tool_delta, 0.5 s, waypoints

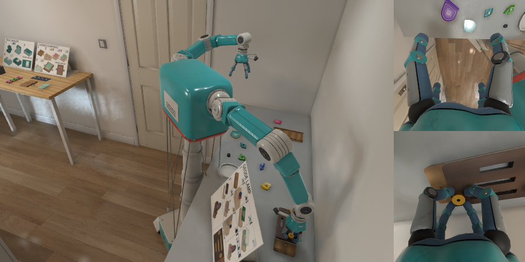R 431 994 646, 0 100 0, 97 -1 25, 28, tips 0 -21 123, 21 0 122, 0 20 123, -20 0 123. L 290 619 1557, 0 100 0, 45 0 -89, 126, tips 0 73 123, 73 0 123, 0 -73 123, -73 0 123. Base. Camera 1058, 1 57 82, 100 -2 0

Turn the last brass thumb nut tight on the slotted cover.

R499500500500500464504t500499500i502500500m500504500r498500501 B500500500
